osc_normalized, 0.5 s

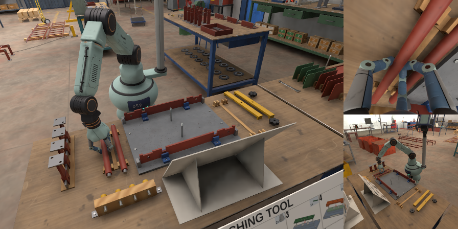R 443 -242 21, 0 11 -99, -2 99 11, 14, tips 0 -23 146, 6 9 141, -6 9 141. Base. Camera 1174 -179 676, -77 27 -58, 36 93 -4

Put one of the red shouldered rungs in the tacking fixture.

[0.001, 0.001, 0.010, 0.000, 0.000, 0.000, 1.00, 0.000, 0.000, 0.000, 0.007, -0.003, 0.006, -0.007, -0.003, 0.006, 0.000, 0.000, 0.000]
